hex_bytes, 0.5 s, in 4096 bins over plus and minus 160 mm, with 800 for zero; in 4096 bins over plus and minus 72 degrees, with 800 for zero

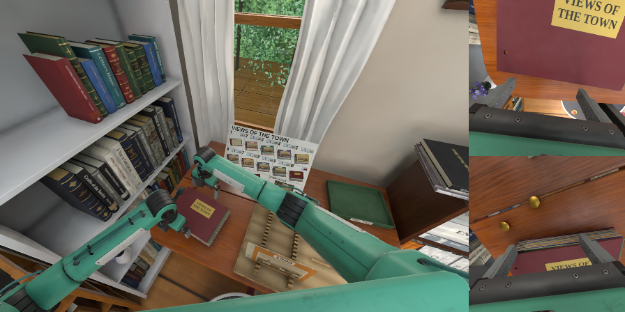R -121 700 466, -8 100 -3, 87 6 -49, 110. L -219 701 292, -2 100 8, 87 6 -48, 110. Base. Head -6 45. Camera 774, 1 71 70, 100 -2 0

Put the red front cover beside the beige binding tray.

7FD80387F800800800000807809888800800800000800800800800800
